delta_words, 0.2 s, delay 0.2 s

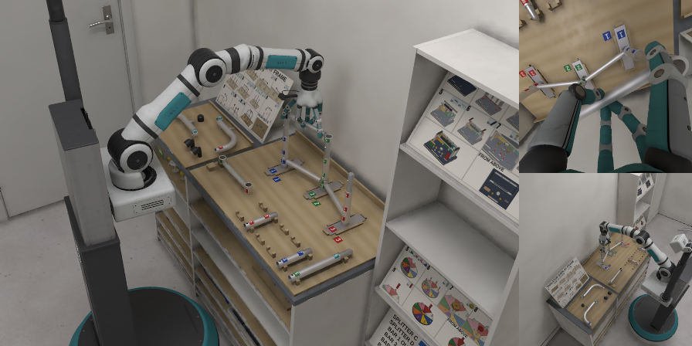R 184 1216 1913, -1 100 0, 70 1 72, 12, tips 0 -16 146, 89 -29 145, 6 11 145, -7 11 145, -89 -29 145. Base. Camera 1488, 0 60 80, 100 -1 0

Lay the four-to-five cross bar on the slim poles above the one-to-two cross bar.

R down 6 open 1t500531477i500500500m493473480r506477484l499500500 B500500500
